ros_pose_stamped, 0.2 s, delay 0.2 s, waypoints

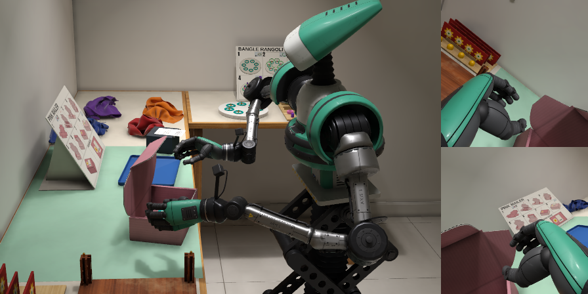R 422 -203 967, 87 39 -31, 48 -79 37, 37, tips 15 21 124, 21 73 125, 4 72 125, -13 72 122, -28 75 110. L 524 165 977, 48 -84 -26, -87 -49 0, 36, tips 15 -21 124, 21 -72 126, 4 -72 125, -13 -73 122, -27 -74 110. Base. Camera 627 1631 1688, -17 -92 -35, -99 17 3
right_pose: {position: {x: 0.4221, y: -0.2030, z: 0.9675}, orientation: {x: -0.742, y: -0.321, z: -0.588, w: 0.005}}
right_gripper: {position: 0.0367}
right_thumb: {thumb_x: 0.0154, thumb_y: 0.0208, thumb_z: 0.1242}
right_index: {index_x: 0.0212, index_y: 0.0727, index_z: 0.1254}
right_middle: {middle_x: 0.0037, middle_y: 0.0722, middle_z: 0.1249}
right_ring: {ring_x: -0.0126, ring_y: 0.0724, ring_z: 0.1216}
right_little: {little_x: -0.0276, little_y: 0.0750, little_z: 0.1096}
left_pose: {position: {x: 0.5237, y: 0.1645, z: 0.9769}, orientation: {x: 0.686, y: -0.400, z: 0.526, w: 0.307}}
left_gripper: {position: 0.0360}
left_thumb: {thumb_x: 0.0150, thumb_y: -0.0212, thumb_z: 0.1245}
left_index: {index_x: 0.0207, index_y: -0.0721, index_z: 0.1257}
left_middle: {middle_x: 0.0042, middle_y: -0.0724, middle_z: 0.1252}
left_ring: {ring_x: -0.0128, ring_y: -0.0727, ring_z: 0.1215}
left_little: {little_x: -0.0273, little_y: -0.0745, little_z: 0.1096}
base: {forward: 0.0000, left: 0.0000, turn_left: 0.000}

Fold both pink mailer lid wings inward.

right_pose: {position: {x: 0.4221, y: -0.2152, z: 0.9695}, orientation: {x: -0.750, y: -0.299, z: -0.588, w: 0.047}}
right_gripper: {position: 0.0375}
right_thumb: {thumb_x: 0.0154, thumb_y: 0.0208, thumb_z: 0.1241}
right_index: {index_x: 0.0212, index_y: 0.0731, index_z: 0.1256}
right_middle: {middle_x: 0.0037, middle_y: 0.0720, middle_z: 0.1248}
right_ring: {ring_x: -0.0129, ring_y: 0.0724, ring_z: 0.1219}
left_pose: {position: {x: 0.5235, y: 0.1638, z: 0.9772}, orientation: {x: 0.687, y: -0.398, z: 0.525, w: 0.306}}
left_thumb: {thumb_x: 0.0148, thumb_y: -0.0224, thumb_z: 0.1243}
left_little: {little_x: -0.0274, little_y: -0.0746, little_z: 0.1096}
